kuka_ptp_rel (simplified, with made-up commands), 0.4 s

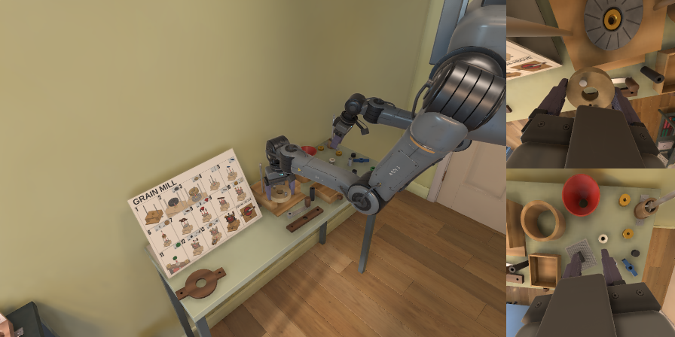R joints -10 0 4 112 -5 -83 4, 436 -271 143, 32 -2 -95, -6 -100 0, 40. L joints 18 -5 -14 75 -14 -93 -15, 516 101 108, 0 0 -100, -68 -73 0, 82. Torso joints 597. Base. Camera 52 892 908, 48 -65 -59, -84 -53 -9

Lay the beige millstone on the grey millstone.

R: PTP_REL {A1 -0.01, A2 0.02, A3 -0.07, A4 -0.01, A5 0.03, A6 0.01, A7 0.05}
L: PTP_REL {A1 12.61, A2 -5.30, A3 -4.67, A4 -19.77, A5 1.71, A6 6.22, A7 0.66}
L: GRIP(72.0)
